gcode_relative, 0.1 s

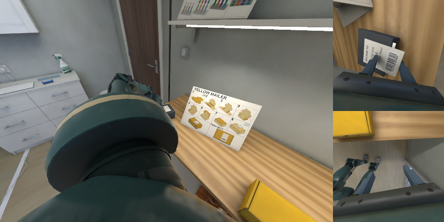R 361 -280 1027, -1 -1 -100, 43 -90 0, 80. L 316 739 861, 39 -2 -92, -92 3 -39, 56. Base. Head 65 39. Camera 66 78 1411, 33 71 -62, 90 -43 0

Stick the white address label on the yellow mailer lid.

T2 G91 G1 X0.3 Y-0.1 Z1.8 A0.0 B0.0 C0.0 S55.8
